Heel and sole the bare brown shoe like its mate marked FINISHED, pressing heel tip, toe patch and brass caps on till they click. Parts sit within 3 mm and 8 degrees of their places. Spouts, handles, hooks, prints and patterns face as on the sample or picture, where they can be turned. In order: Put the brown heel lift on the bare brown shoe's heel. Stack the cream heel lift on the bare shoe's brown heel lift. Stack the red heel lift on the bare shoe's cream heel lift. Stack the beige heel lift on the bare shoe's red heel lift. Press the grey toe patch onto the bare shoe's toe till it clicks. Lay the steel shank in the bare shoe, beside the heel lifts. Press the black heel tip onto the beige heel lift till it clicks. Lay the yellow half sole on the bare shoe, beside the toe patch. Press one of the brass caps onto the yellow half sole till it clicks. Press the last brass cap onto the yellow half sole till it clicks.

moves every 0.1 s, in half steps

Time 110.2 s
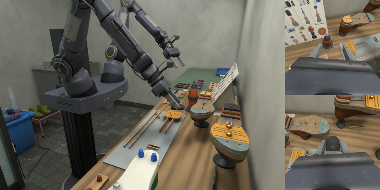C519 R539569415565574484477499403046e453463417 L560547517547574453429500430070e478449564

R532482537501460498500
R533482535500462500500
R532484537500462500500
R532486539500462500500
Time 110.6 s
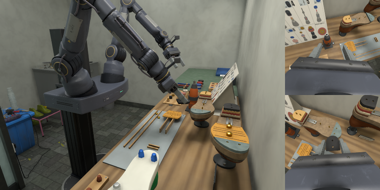C519 R545566422567574501502500400046e454464417 L560547517547574453429500430070e478449564

R530488537500462500500
R530488537502460501500
R530488537502460501500
R530488537501462498500
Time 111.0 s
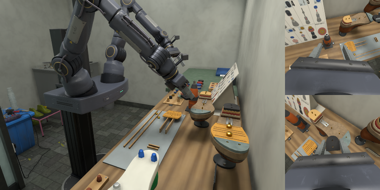C519 R553564431563575523534500406046e458466417 L560547517547574453429500430070e478449564

R530490539501462498500e524526489
R529492536500462500500
R529492536500460500500
R529492536501460498500
